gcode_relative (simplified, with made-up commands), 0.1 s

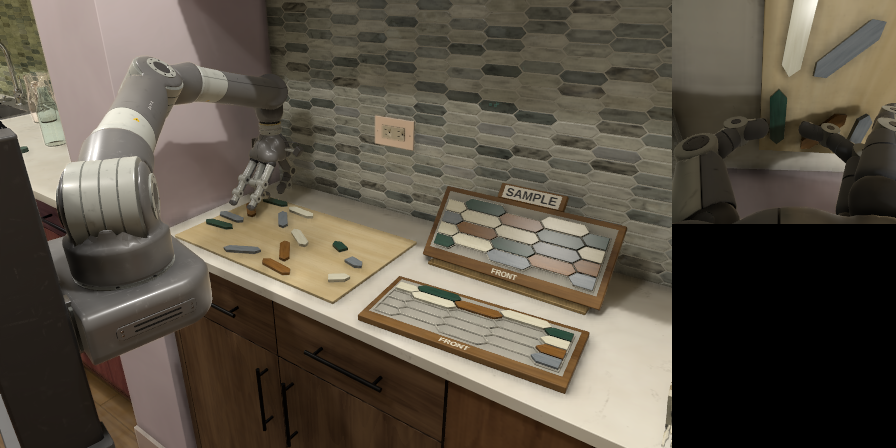R 609 455 38, -5 -2 -100, -96 -28 6, 37, tips 0 -32 158, 30 123 159, 0 29 160, -30 125 157. Base. Camera -142 -779 620, 56 71 -43, 78 -63 -3

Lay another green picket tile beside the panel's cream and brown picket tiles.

G91 G1 X-0.1 Y1.7 Z-1.9 A0.0 B0.0 C0.0 S37.5
